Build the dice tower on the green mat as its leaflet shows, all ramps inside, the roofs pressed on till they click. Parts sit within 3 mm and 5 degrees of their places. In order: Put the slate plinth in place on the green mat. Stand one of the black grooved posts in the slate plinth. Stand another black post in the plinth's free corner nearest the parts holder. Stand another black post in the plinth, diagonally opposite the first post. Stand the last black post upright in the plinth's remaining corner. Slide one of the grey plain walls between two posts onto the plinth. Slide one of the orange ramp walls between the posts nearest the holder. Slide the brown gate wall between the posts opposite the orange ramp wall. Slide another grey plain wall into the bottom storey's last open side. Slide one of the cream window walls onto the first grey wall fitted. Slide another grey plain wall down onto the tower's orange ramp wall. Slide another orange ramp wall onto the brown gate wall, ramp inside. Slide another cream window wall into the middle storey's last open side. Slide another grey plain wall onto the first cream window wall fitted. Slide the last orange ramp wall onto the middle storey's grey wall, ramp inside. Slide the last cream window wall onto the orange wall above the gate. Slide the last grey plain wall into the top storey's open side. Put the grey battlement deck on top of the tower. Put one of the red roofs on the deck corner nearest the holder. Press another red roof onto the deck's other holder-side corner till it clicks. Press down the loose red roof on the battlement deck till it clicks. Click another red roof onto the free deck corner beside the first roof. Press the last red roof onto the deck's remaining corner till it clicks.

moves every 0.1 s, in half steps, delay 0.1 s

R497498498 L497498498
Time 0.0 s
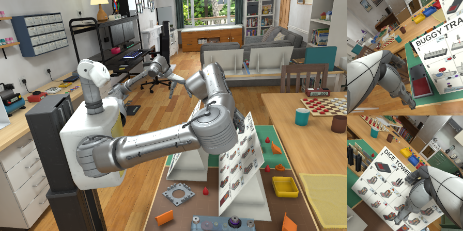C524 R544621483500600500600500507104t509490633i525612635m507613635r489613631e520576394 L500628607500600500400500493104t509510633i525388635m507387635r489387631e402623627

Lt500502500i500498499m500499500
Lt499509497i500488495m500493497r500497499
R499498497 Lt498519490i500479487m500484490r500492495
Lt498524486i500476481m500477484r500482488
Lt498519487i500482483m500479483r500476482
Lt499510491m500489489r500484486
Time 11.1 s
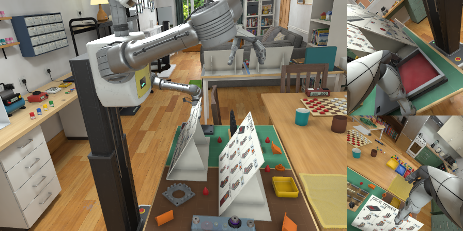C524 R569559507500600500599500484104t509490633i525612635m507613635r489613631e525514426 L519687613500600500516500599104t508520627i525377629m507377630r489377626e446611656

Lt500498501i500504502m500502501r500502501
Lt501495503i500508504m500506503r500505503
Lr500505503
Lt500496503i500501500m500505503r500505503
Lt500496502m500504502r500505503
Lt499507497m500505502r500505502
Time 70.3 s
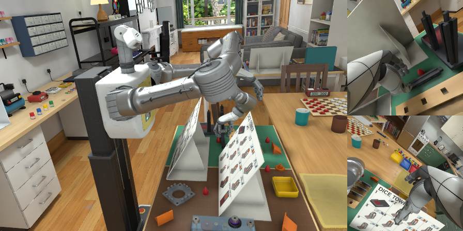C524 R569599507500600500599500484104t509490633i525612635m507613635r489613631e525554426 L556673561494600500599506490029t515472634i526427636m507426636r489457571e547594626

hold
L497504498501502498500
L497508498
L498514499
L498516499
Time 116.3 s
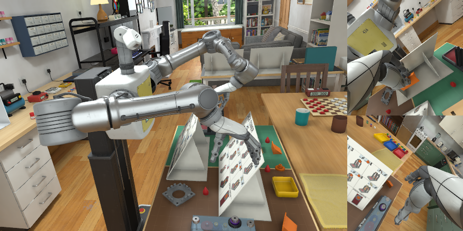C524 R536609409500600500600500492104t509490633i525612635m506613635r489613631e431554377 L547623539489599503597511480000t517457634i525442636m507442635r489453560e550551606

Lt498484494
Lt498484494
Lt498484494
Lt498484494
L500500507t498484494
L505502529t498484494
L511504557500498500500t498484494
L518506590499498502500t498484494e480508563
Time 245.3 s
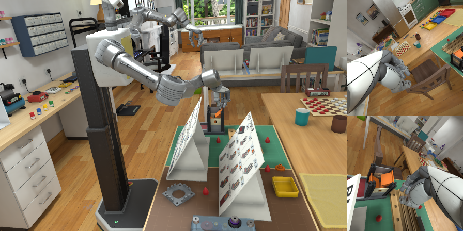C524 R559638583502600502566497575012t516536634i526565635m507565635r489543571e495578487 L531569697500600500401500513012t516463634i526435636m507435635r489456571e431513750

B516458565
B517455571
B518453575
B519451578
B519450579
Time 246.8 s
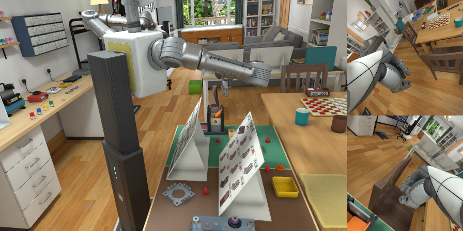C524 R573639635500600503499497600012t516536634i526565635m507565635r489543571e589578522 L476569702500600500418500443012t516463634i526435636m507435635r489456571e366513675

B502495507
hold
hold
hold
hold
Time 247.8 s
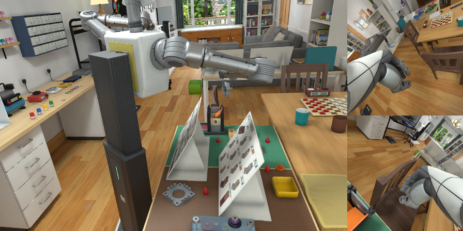C524 R577642630500600502478498598012t516536634i526565635m507565635r489543571e593571519 L475569702500600500418500442012t516463634i526435636m507435635r489456571e365513673

R553534425501442503500
R552534427501440503500
R550534427500440504500
R549534424500438504500
R548536422500436504500
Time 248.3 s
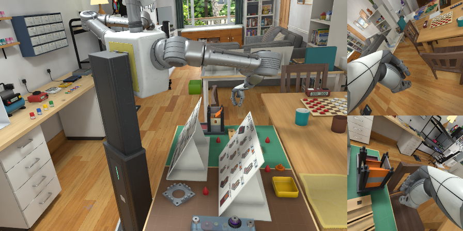C524 R591652610497600502430496571012t516536634i526565635m507565635r489543571e593569515 L475569702500600500418500442012t516463634i526435636m507435635r489456571e365513673

R547538423501436506500
R550538423501436506500
R549538424501438503500
R544542428501442503500
R540546435501448503500e486524562
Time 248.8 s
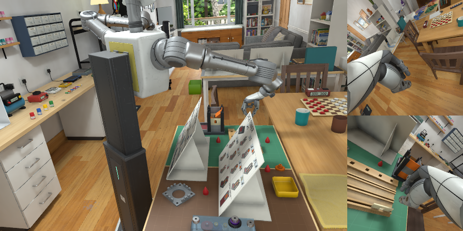C524 R604663590492600503403492522012t516536634i526565635m507565635r489543571e590578522 L475569702500600500418500442012t516463634i526435636m507435635r489456571e365513673

R526544457499466502500
R509538482497486498500
R499524494497496498500
R498508496
hold
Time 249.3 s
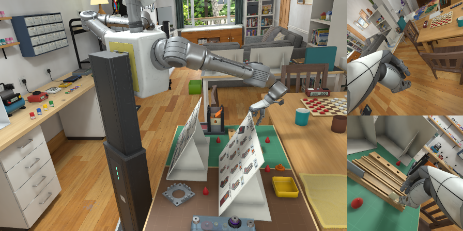C524 R607671585491600501401491507012t516536634i526565635m507565635r489543571e588582530 L475569702500600500418500442012t516463634i526435636m507435635r489456571e365513673

hold
R498506496
R496512495
R493518496
R495522497
R498522496
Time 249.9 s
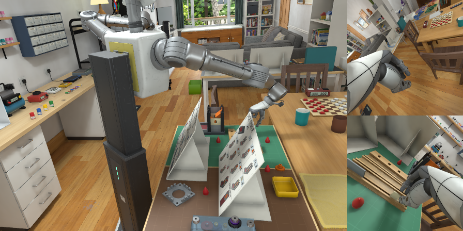C524 R606675585491600501401491506012t516536634i526565635m507565635r489543571e586584531 L475569702500600500418500442012t516463634i526435636m507435635r489456571e365513673

R498518496
hold
hold
R499498497t500502500i500498500m499498500
Rt501505500i500495500m499495500
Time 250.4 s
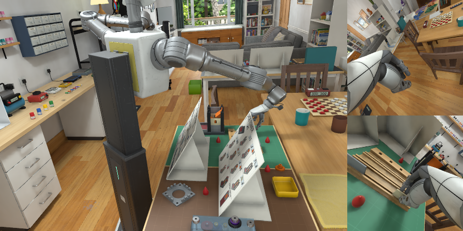C524 R606678584491600500401491507012t516536634i526565635m507565635r489543571e585586533 L475569702500600500418500442012t516463634i526435636m507435635r489456571e365513673

Rt501505500i500495500m500495500
Rt501505500i500495500m500495500
Rt501505500i500495500m500495500
Rt500501500i500499500m500498500
Rt501505498i499497499m500499499
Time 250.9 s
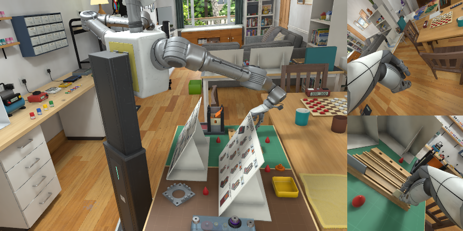C524 R606678584491600500401491507001t517541635i526559636m507558636r489543571e585586533 L475569702500600500418500442012t516463634i526435636m507435635r489456571e365513673

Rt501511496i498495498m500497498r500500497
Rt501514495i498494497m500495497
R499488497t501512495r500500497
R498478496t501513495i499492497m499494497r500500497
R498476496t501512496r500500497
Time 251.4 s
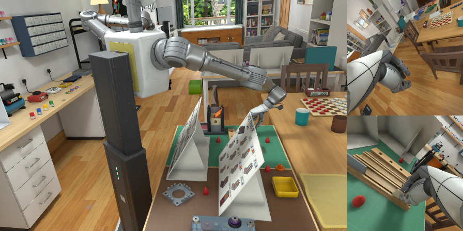C524 R607677584491600500401491507000t517543634i525559635m507558635r489543567e586585531 L475569702500600500418500442012t516463634i526435636m507435635r489456571e365513673

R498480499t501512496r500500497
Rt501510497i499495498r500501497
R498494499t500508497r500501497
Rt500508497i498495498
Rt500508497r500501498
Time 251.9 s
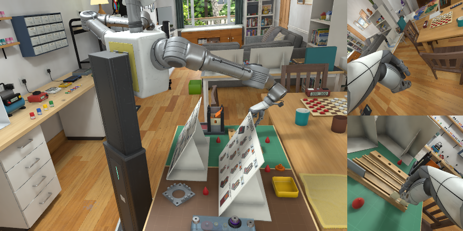C524 R606674585491600500401491507000t518547633i526557635m506555633r489544562e587584530 L475569702500600500418500442012t516463634i526435636m507435635r489456571e365513673

Rt500508497
Rt500508497r500501499
Rt500508497m500498499r500501499
Rt500503499i499498499m500501500r500500502
Rt499494500i500504500m500506501r500499506
Rt498489501i501508500m500509501
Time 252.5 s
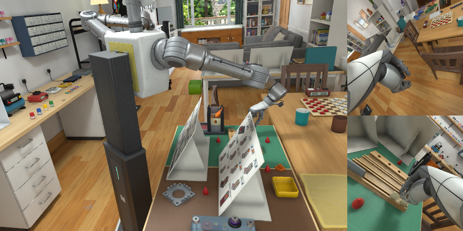C524 R606674584491600500401491507000t518546633i525558635m506557634r489545563e587584530 L475569702500600500418500442012t516463634i526435636m507435635r489456571e365513673

Rm501508502r500499506
Rt499494501r500499505
R498494496r500499504
R499474494
R500458496
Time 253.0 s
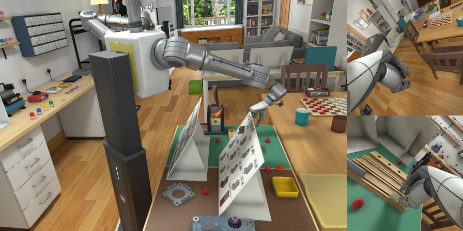C524 R606672584491600500401491507013t516536634i526565635m507565636r489544571e588582528 L475569702500600500418500442012t516463634i526435636m507435635r489456571e365513673

R500480496500502500500e506486499
R498516496
R498522499
R498508499
hold
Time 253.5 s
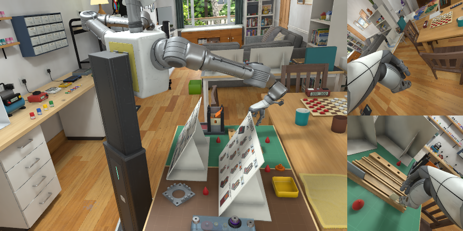C524 R607672584491600500401491507013t516536634i526565635m507565636r489544571e588582528 L475569702500600500418500442012t516463634i526435636m507435635r489456571e365513673

hold
hold
hold
R498510499
R496522500501498498500
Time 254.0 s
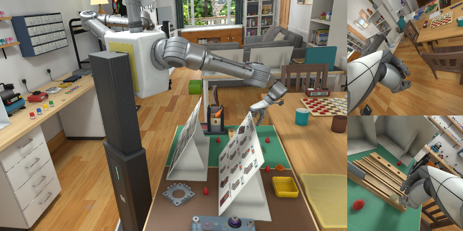C524 R607673584491600500401491507013t516536634i526565635m507565636r489544571e588583529 L475569702500600500418500442012t516463634i526435636m507435635r489456571e365513673

R497528498
R498526499
R498516499
hold
hold
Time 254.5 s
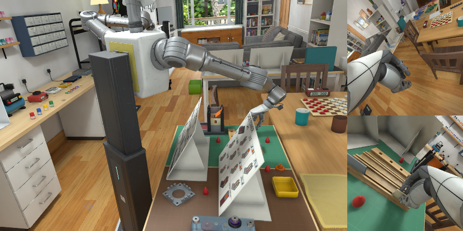C524 R606678584492600501401492506013t516536634i526565635m507565636r489544571e586586532 L475569702500600500418500442012t516463634i526435636m507435635r489456571e365513673

Rt500501500i499499500m500497499
Rt501504500i499496500m500494499
Ri500496500m500495500
Rt501504500i500496500m500496500
Rt501503500i500496500m500495500
Rt501503500i500496500
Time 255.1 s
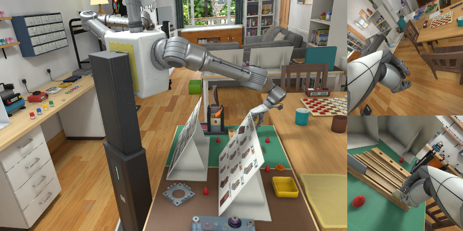C524 R606678584492600501401492506003t517540634i526561635m507559635r489544571e586586532 L475569702500600500418500442012t516463634i526435636m507435635r489456571e365513673

Rt500499500i500495500m499500500
Rt500503499i500499500m499498499
Rt501509498i499498499m499496498r500500498
Rt501514496i499497498m500494497r500500497
Rt501513496i499495498m500493497r500500497
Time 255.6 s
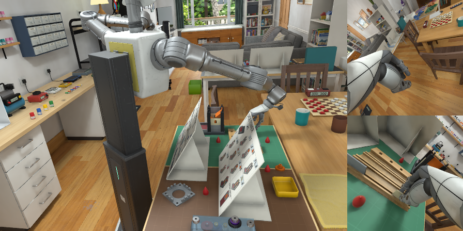C524 R606678584492600501401492506000t517541634i526558636m507557635r489544570e586586532 L475569702500600500418500442012t516463634i526435636m507435635r489456571e365513673

R498488496t501513496i499494498m499492497r500500497
R498478496t501513496r500500497
R499476497t501513495r500500497
R499480497t501513495r500501497
R498488499t501513495r500501497
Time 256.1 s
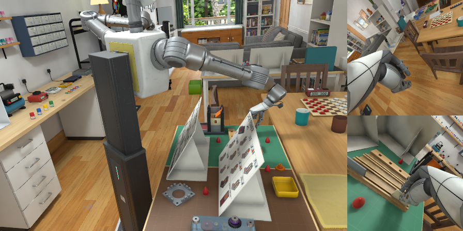C524 R606674584492600501401492506000t517542634i526558636m506556636r489544565e587584528 L475569702500600500418500442012t516463634i526435636m507435635r489456571e365513673

Rt501513495r500501497
Rt501513495
Rt501513496r500501498
R497494498t501513496
R491474499t501513496r500501499
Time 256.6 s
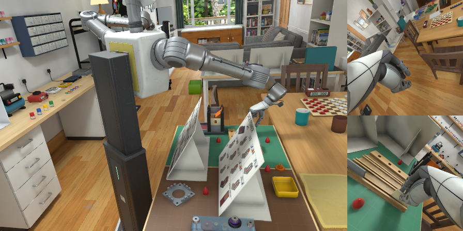C524 R606674584492600501401492506000t517541634i526558635m506556636r489545561e588583528 L475569702500600500418500442012t516463634i526435636m507435635r489456571e365513673

R484450502t501513495e515468477
R468426508t501513495e522452466
R451408513t501513495
R443398515t501513496
R443396515t501513496
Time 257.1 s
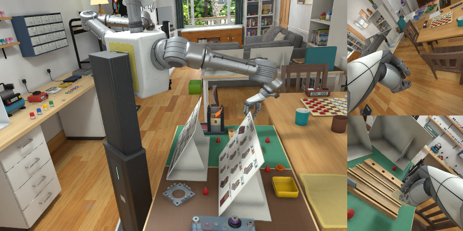C524 R598656587493600501400493506000t517541634i526558635m506556636r489546560e593571517 L475569702500600500418500442012t516463634i526435636m507435635r489456571e365513673

R440398519t501513496e512448482
R435404520501498503500t501513495i498494497e510452492
R420424524t501513495e506466499
R405450529t501513496e503482507
R393474533t501513496i499494498e500500522
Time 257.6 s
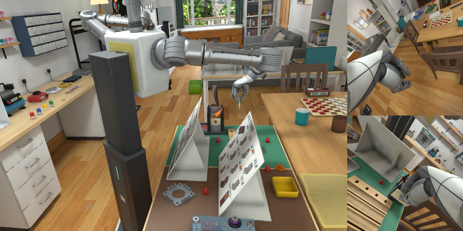C524 R579632593493600501400493505000t517541634i525558635m506556636r489546560e595559513 L475569702500600500418500442012t516463634i526435636m507435635r489456571e365513673

R387492534501498503500t501513496e498510532
R386498536t501513496e497514538
R389500535503500502500t500513496e495516544
R404506531t500513496
R424516522502498501500t500513495
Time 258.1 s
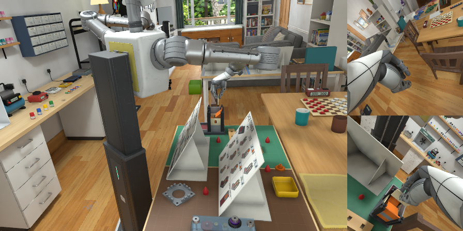C524 R550631603493600501400493505000t517541634i526558635m506556636r489546560e594562523 L475569702500600500418500442012t516463634i526435636m507435635r489456571e365513674

R455526511t500513495
R483532504t500513495m500493496
R499522497t500513496
Rt500513496
R499498497t500513496
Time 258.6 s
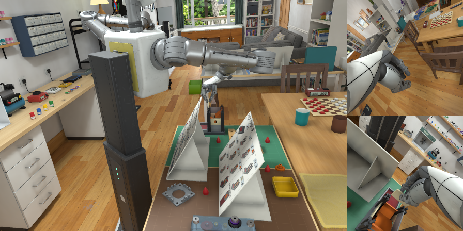C524 R542637606492600501400492504000t517541634i526558635m507556636r489546560e593567526 L475569702500600500418500442012t516463634i526435636m507435635r489456571e365513674

Rt500513496
R498498499t500513496
R499498502503500499500t500513496
R497500505504500498500t500513496
Rt500513496
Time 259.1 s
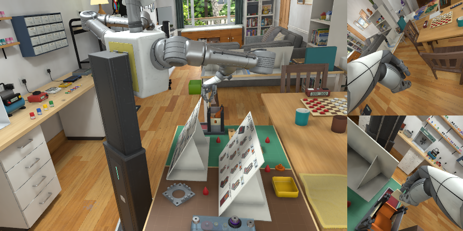C524 R542637606492600503400492504000t517541635i526558635m507556636r489546560e593567527 L475569702500600500418500442012t516463634i526435636m507435635r489456571e365513673

R498498499t500513496
Rt500513496
Rt500513495
Rt500513495
Rt500513495
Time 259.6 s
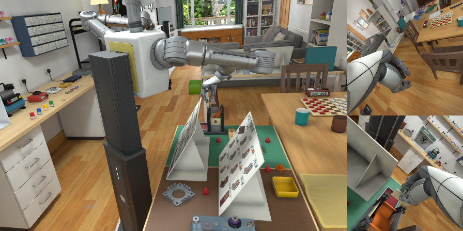C524 R541637607493600503400493504000t517542634i526558635m507556636r489546560e593567527 L475569702500600500418500442012t516463634i526435636m507435635r489456571e365513673

Rt500513496
R500500496t500513496
Rt500513496
Rt500513496
Rt500513496
Rt500513496
Rt500513495
R501502498499500497500t500513495
R501506498t500513495
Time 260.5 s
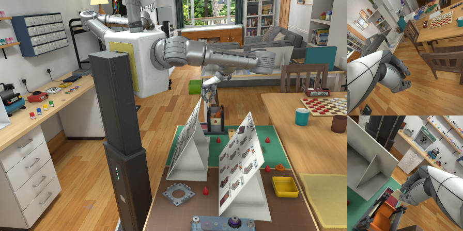C524 R542637607493600503400493504000t517542634i526558635m507556636r489546560e593567527 L475569702500600500418500442012t516463634i526435636m507435635r489456571e365513673

R499512497499500497500t500513496
R500516496t500513496
R500520496t500513496
R498520496t500513496
R498518496t500513495
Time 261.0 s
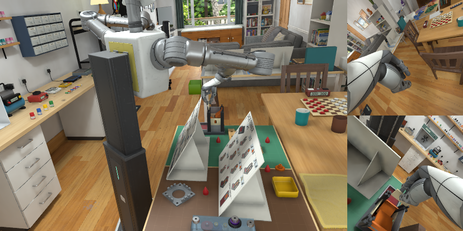C524 R542641607495600502400495504000t517541635i526558635m507556636r489546560e592570528 L475569702500600500418500442012t516463634i526435636m507435635r489456571e365513673

R499510497t500513495
Rt500513496
Rt500513496
Rt500513496
Rt500513495
R499510497t500513495
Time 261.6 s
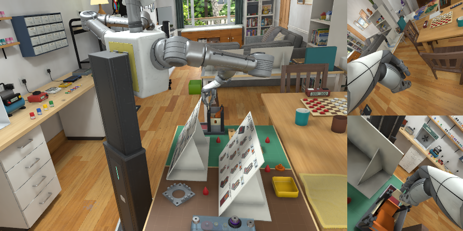C524 R542643607495600502400495504000t517542634i526558635m507556636r489546560e592571528 L475569702500600500418500442012t516463634i526435636m507435635r489456571e365513673

R499528497t500513496
R499536497t500513496e495516508
R499532497t500513496
R501524498t500513495
R499518497t500513495
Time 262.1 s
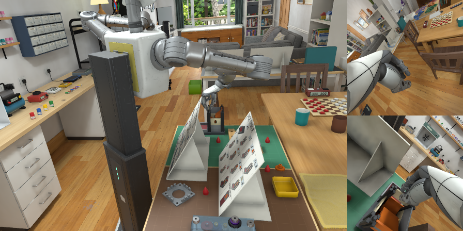C524 R542652607495600502400495504000t517541634i526558635m507556636r489546560e591575529 L475569702500600500418500442012t516463634i526435636m507435635r489456571e365513673

R499510497t500513496
R500504496t500513496
Rt500507498i499497499m500497498
Rt500500499i500501500m500499500
R499498497t500499500m500501500
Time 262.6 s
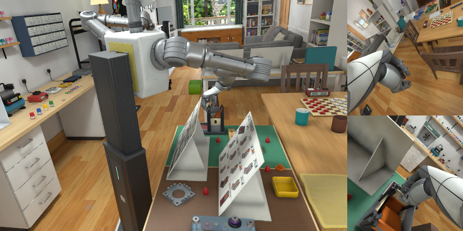C524 R542653607495600502400495504001t517541634i526559635m507557636r489546560e590576529 L475569702500600500418500442012t516463634i526435636m507435635r489456571e365513673

hold
Rt500499500i500501500m500501500
Rm500501500
Rt499496500i500505500m500505500r500500501
Rm500507500r500498505
Rr500499506
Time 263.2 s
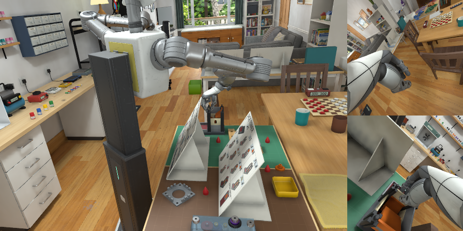C524 R542653607495600502400495504008t516537635i526562635m507561636r489546561e590576529 L475569702500600500418500442012t516463634i526435636m507435635r489456571e365513673

Rt500500499r500499506
R499484497t500501500r500499506
R499460497m500500499
R520448487
R557456470r500500501
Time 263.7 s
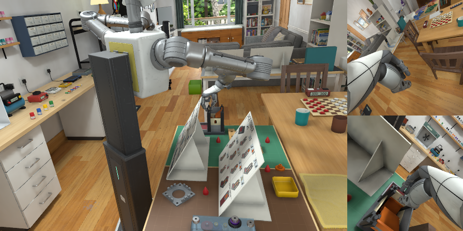C524 R542648607495600502400495503012t516536635i526565635m507565635r489544570e592572527 L475569702500600500418500442012t516463634i526435636m507435635r489456571e365513673

R589468455499502502500
R603476448e511468450
R606482443498500503500e508468451
R605486437e504476453
R599492428497502501500e502482449
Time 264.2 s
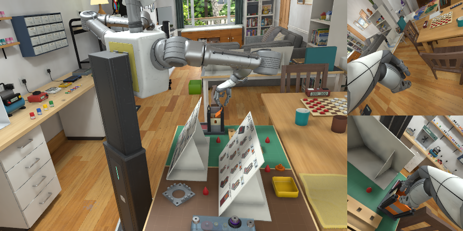C524 R567640594493600502400493504012t516536635i526565635m507565635r489544571e595563512 L475569702500600500418500442012t516463634i526435636m507435635r489456571e365513673

R589496417e500482445
R580506409e497486446
R574518405499502502500e493496448
R562538404e492506454
R545558405
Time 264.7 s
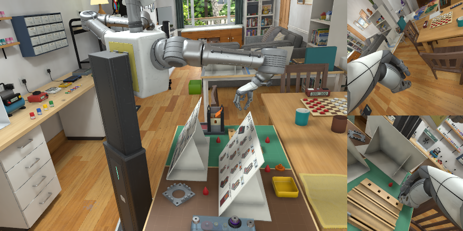C524 R590642571492600502401492506012t516536635i526565635m507565635r489544571e593561496 L475569702500600500418500442012t516463634i526435636m507435635r489456571e365513673

R534572407497500501500
R533574409
R530574413
R527574422498502499500e490530489
R519564445
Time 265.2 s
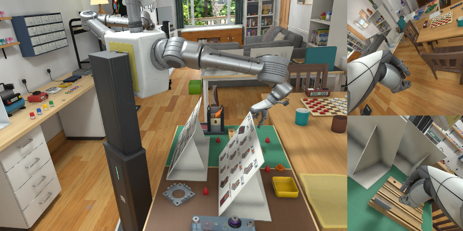C524 R600662547491600501401491507012t516537635i526565635m507565635r489544571e590568488 L475569702500600500418500442012t516463634i526435636m507435635r489456571e365513673

R507550474
R499532494
R497512501
hold
hold
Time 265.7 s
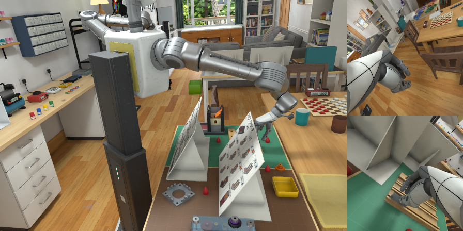C524 R601672542491600501401491507012t516537635i526565635m507565635r489544571e589573489 L475569702500600500418500442012t516463634i526435636m507435635r489456571e365513674

hold
hold
hold
R499498502
hold
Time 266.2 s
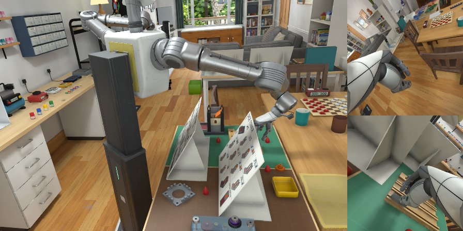C524 R601672542491600501401491507012t516537635i526565635m507565635r489544571e589573489 L475569702500600500418500442012t516463634i526435636m507435635r489456571e365513674

R497498501
hold
hold
R498506499
R497512501
